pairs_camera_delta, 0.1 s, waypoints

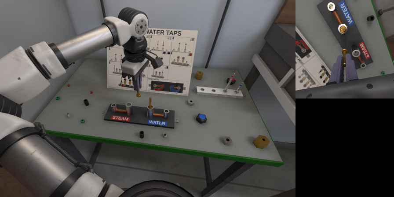R -38 -46 549, 1 69 72, -41 66 -63, 7. Base. Head 8 46. Camera 517, 0 -70 -72

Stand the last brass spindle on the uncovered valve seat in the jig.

position x=-35 y=+18 z=-2 rotation rx=-0.1 ry=+1.2 rz=+1.5 grip=-7 | base forward=+0 left=+0 turn_left=+0.0 | head pan=-0.2 tilt=+0.0
